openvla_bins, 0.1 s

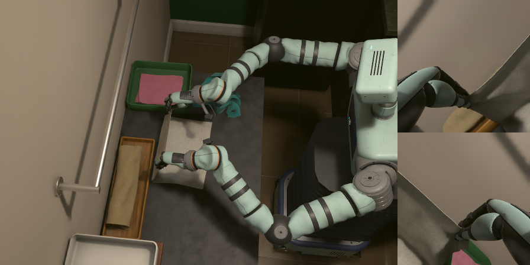R -99 -84 1550, -44 38 81, -89 -28 -35, 0, tips 11 38 105, 17 45 106, 2 43 107. L -118 105 1451, -44 38 81, 89 29 35, 0, tips 9 -39 104, 15 -45 106, 2 -44 106. Base. Camera 1471, 2 -46 -89

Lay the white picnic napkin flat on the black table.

134 129 130 128 128 128 0 128 128 128 128 128 128 128 128 128 134 130 130 128 128 128 0 128 128 128 128 128 128 128 128 128 128 128 128
